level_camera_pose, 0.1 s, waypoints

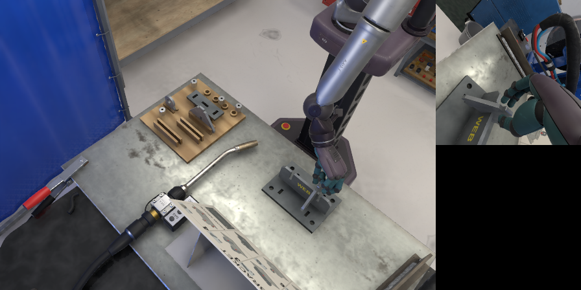R 324 942 511, -23 95 -22, 70 0 -71, 19, tips 15 29 124, 24 64 126, 7 64 126, -10 40 66, -21 39 59. Base. Camera 1072, 3 83 56, 100 -3 0
R581735378477595478570500429019t500500500i500500500m500500500r500500500l500500500 B500500500

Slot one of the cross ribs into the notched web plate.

R581736378478595479570500429019t499500500l499500500
